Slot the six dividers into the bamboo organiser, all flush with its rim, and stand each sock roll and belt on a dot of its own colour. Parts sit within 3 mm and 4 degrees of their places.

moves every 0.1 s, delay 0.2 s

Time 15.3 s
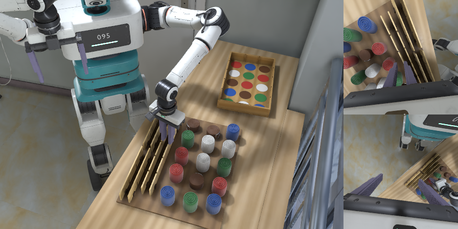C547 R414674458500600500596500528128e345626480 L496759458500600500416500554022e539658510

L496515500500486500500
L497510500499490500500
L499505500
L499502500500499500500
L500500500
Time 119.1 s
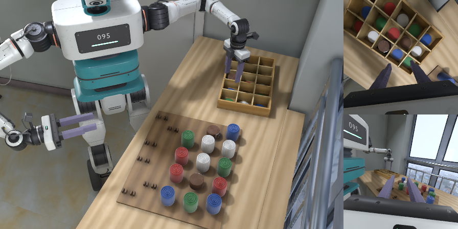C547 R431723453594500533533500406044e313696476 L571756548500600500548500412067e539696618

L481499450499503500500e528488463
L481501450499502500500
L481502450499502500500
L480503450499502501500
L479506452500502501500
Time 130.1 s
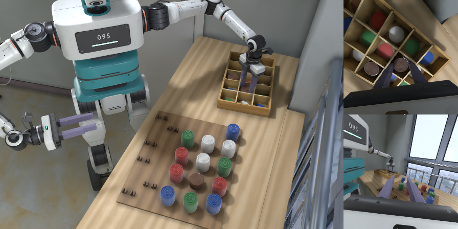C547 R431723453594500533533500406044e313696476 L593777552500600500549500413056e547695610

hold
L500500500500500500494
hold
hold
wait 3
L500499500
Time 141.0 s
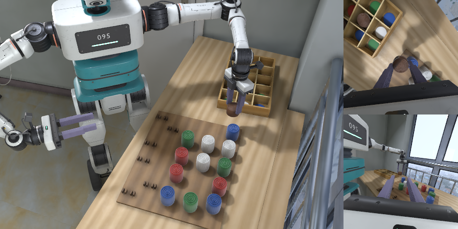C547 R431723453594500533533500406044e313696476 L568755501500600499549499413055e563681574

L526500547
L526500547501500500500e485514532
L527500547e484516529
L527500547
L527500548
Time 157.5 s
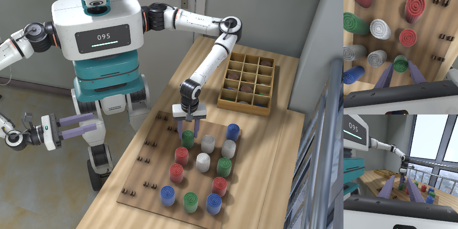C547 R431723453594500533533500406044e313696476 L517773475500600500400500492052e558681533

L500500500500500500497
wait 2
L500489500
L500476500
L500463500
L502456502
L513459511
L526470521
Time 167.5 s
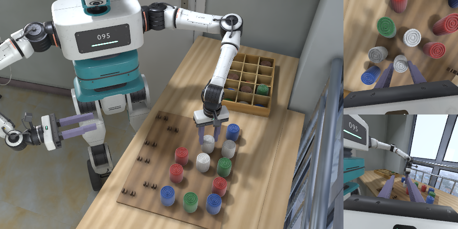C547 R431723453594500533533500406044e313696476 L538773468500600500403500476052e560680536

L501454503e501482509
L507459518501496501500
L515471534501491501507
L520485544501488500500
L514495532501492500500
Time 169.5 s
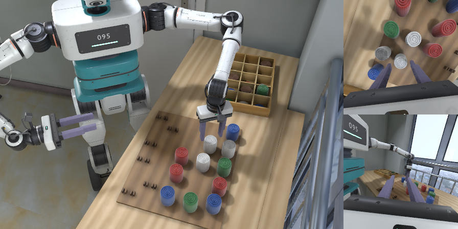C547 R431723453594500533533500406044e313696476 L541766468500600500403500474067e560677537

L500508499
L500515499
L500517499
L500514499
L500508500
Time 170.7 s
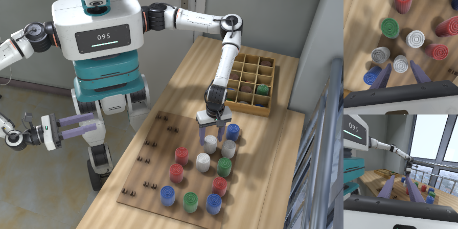C547 R431723453594500533533500406044e313696476 L541773467500600500403500474067e560680536

hold
hold
L500500500500500500497
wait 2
L500489500
L500475500e501488505
L500461500e501483507
L501454503
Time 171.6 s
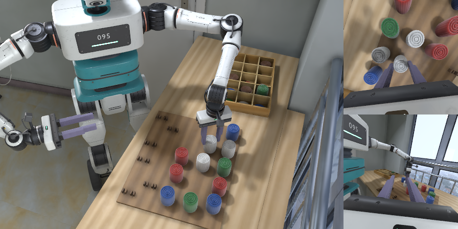C547 R431723453594500533533500406044e313696476 L541771468500600500403500474052e560680536

L507459517500498500500
L514471534500496500500
L519485545501494500500
L521494550501493500500
L521499551501493500500
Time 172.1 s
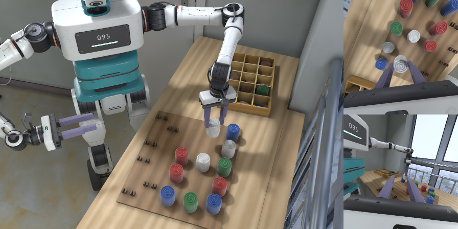C547 R431723453594500533533500406044e313696476 L544750475500600499404500471052e562673548

L521500552501493500500
L520501552501493500500
L519501552501493500500
L519500552501493500500
L519500552501493500500e480524547
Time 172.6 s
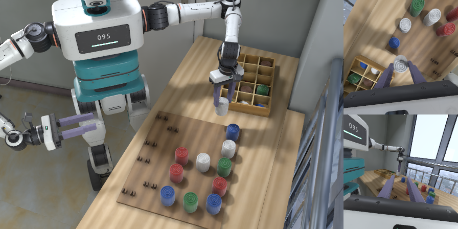C547 R431723453594500533533500406044e313696476 L556749506500600499409500458052e561684584

L519501552501493500500e476526545
L518501552501494500500e474521540
L518501553501494500500e472508539
L518501553501493500500e471496538
L518500553501493500500e471491534
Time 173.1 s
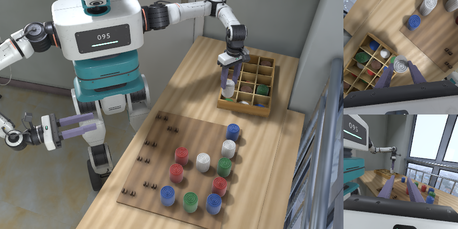C547 R431723453594500533533500406044e313696476 L566749531500600499415499447052e551695604

L518499553501493500500e471491530
L517500553501493500500e471491527
L516501552501493500500e472486524
L516500552501493499500e474490519
L516500553501493499500e475496516
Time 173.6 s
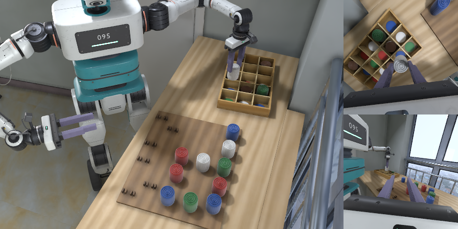C547 R431723453594500533533500406044e313696476 L575749561499600499423499437052e534692623

L515504552500493500500e479500512
L513508548500494500500e483501509
L509513534501496500500e490502505
L505516520501497500500e495504502
L503511509
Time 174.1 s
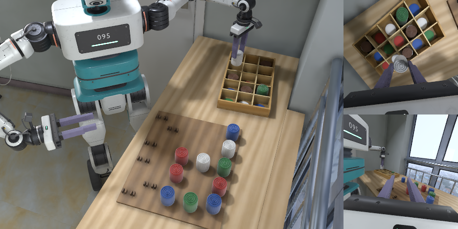C547 R431723453594500533533500406044e313696476 L584751589500600499431499427052e522689631

hold
hold
hold
hold
L500509499
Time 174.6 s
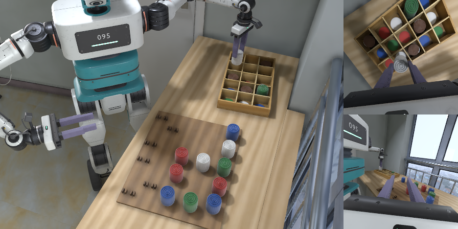C547 R431723453594500533533500406044e313696476 L585755594500600500433499425052e520691632

L499519499
L499525500
L500527500e499511499
L500526500500500499500
L500522500
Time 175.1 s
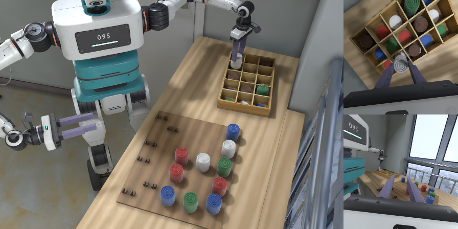C547 R431723453594500533533500406044e313696476 L585762594499600500433500426052e520692632

L500516500
L501511500
hold
L499501500
hold
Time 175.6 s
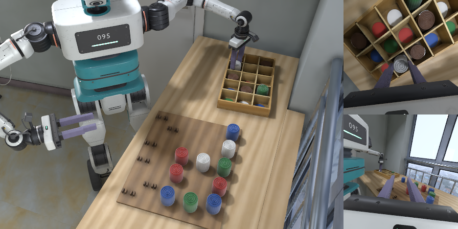C547 R431723453594500533533500406044e313696476 L585773594500600500433500425052e520696631

hold
L500501500500500501515
hold
L500501500500500500500
hold
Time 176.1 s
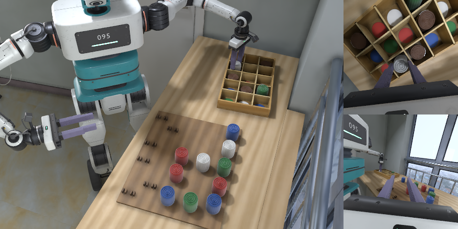C547 R431723453594500533533500406044e313696476 L585773594500600500433500426052e520696631

hold
hold
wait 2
L500489500
L499477498e500494501
L497470486e502495500
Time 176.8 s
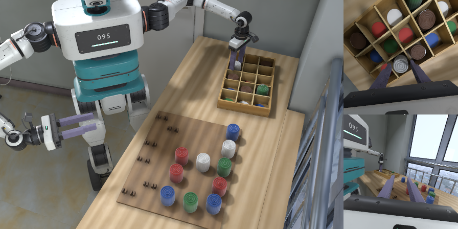C547 R431723453594500533533500406044e313696476 L585774594500600500433500425067e520696631

L494469472500501500500
L491474460
L489482453e521495489
L488488449500501501500e524499486
L487490448e526500483
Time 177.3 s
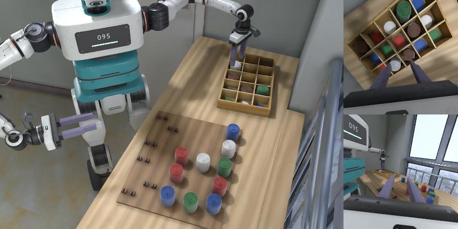C547 R431723453594500533533500406044e313696476 L583759583501600500433500426067e523692630

L486492449e526498482
L484493450500501500500e527498479
L483494450e528496476
L482495449499501500500e528495473
L481496450e528497468
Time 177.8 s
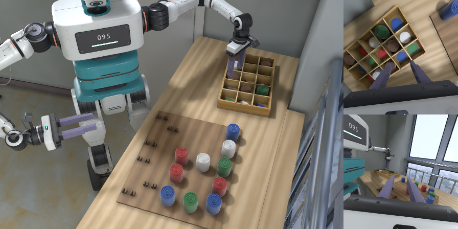C547 R431723453594500533533500406044e313696476 L575754555500600501432501427067e538691620

L479496450499502501500
L478497451
L477499452500501500500
L477499452
L476500452499501500500
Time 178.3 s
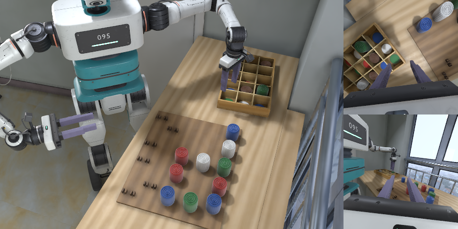C547 R431723453594500533533500406044e313696476 L564751527500600500430500429067e553687602

L474501453
L473502454499501500500
L472503454
L471504455499501500500
L470505456500502501500e500492448
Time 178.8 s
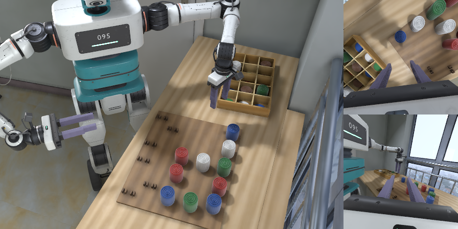C547 R431723453594500533533500406044e313696476 L550752501501600501429501430067e563682575

L469505456e496491447
L469506457499501500500
L467508459
L466509460499501500500
L466510460
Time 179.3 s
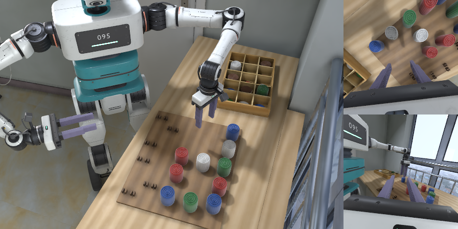C547 R431723453594500533533500406044e313696476 L533755477500600501427501431067e562679545

L467513462499501500500
L469515466
L476517475499501500500
L486516484
L494510492
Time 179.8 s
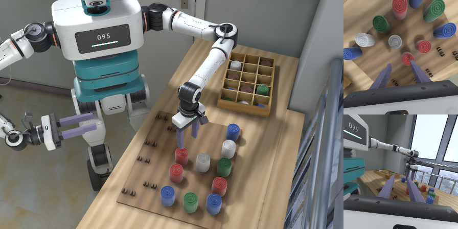C547 R431723453594500533533500406044e313696476 L514761456500600501426501432067e552681519

hold
hold
hold
L501507502
L501515502
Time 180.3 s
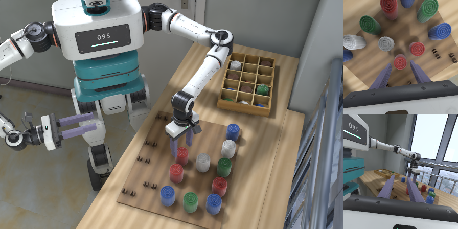C547 R431723453594500533533500406044e313696476 L510766452500600500426500433067e548684515

L501517502e500503500
L500514500
L500508500
hold
hold
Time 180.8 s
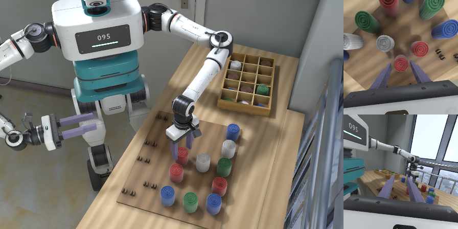C547 R431723453594500533533500406044e313697476 L510772452500600500426500433067e548685514

hold
L500500500500500500483
hold
hold
hold
hold
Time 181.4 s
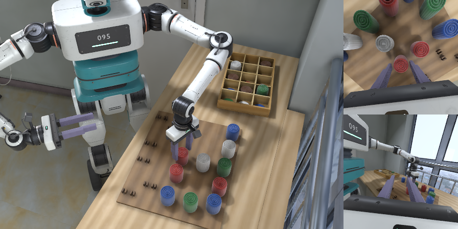C547 R431723453594500533533500406044e313696476 L510773452500600500426500433054e548686514

hold
L500488500500500500497
L500475500
L500461499
L501454503
L511459516500499500500
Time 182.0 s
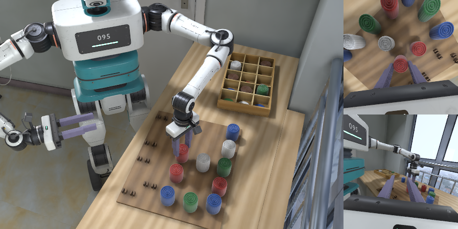C547 R431723453594500533533500406044e313696476 L510765452500600500426500433053e548683515

L522471530500497500500
L529485539500496500500
L532494543501496500500
L533498545501496500500
L533500545501496500500
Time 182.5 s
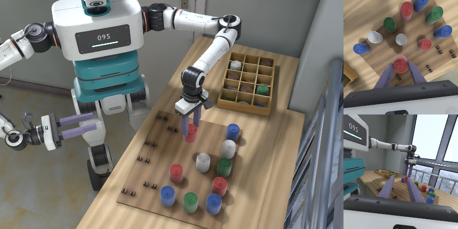C547 R431723453594500533533500406044e313697476 L520749466500600499429500430053e556676529

L533501545501496500500
L533500544501496500500
L532500545501496500500
L532500545501496500500
L533500545501496500500
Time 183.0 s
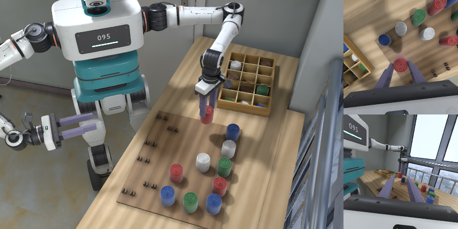C547 R431723453594500533533500406044e313697476 L539749491500600499435499424053e564680559

L533500545501496500500
L533500544501496500500
L533500544501495500500
L533501545500495500500e480512541
L533500544500496499500
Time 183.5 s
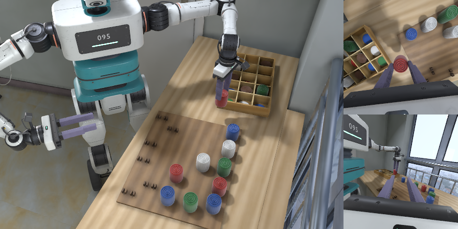C547 R431723453594500533533500406044e313697476 L557749515500600500441500419053e560684588

L532500544501496499500
L532500545501496500500
L533500545501496500500
L533500545501496499500e483506520
L533500544500495499500e485506516
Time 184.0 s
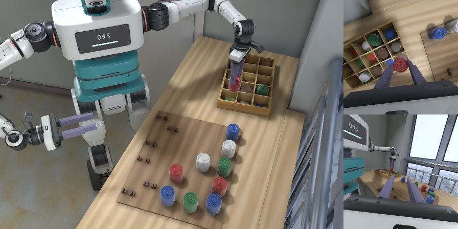C547 R431723453594500533533500406044e313696476 L575749540499600499448499415053e549689608

L532501543500495500500e488505512
L532504543501496500500
L530508540501497499500
L522513530501497499500
L513516517
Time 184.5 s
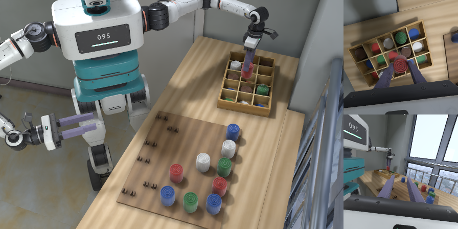C547 R431723453594500533533500406044e313696476 L593750564499600499455499411053e541692617

L506511507
hold
hold
hold
L499509499e499506500
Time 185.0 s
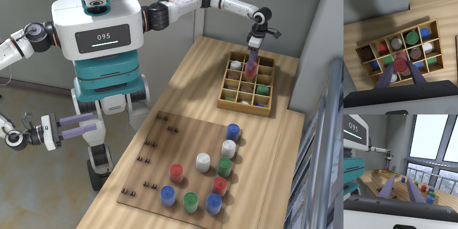C547 R431723453594500533533500406044e313696476 L598755571500600500456500410053e540691618

L499519499
L499525499
L500527500
L500525500
L500522500
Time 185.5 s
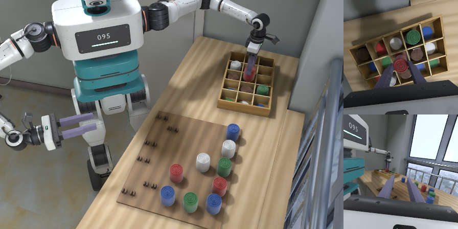C547 R431723453594500533533500406044e313696476 L598764570500600500456500410053e540693618

L500516500e499505500
L500510500
L500505500
hold
hold
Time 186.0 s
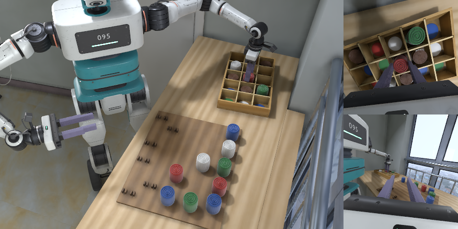C547 R431723453594500533533500406044e313696476 L598773571500600500456500410053e540694617

L500500500499500500514
hold
hold
hold
hold
L500500500
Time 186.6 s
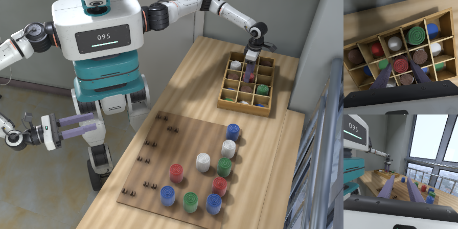C547 R431723453594500533533500406044e313696476 L598773571500600499456500410067e540695617

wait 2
L500489500
L499477498
L495471486501502500500e503495498
L490469472501505500500e508496493
L486475461500508500500e513497487
L484483454500509501500e516497483
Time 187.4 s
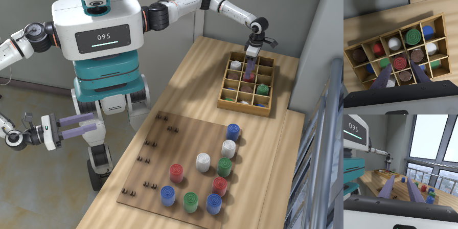C547 R431723453594500533533500406044e313696476 L597765568500600500455500411067e540693617

L483489450500510501500
L482493449500510500500
L482496450500510500500
L482497450500510501500
L482498449499510501500
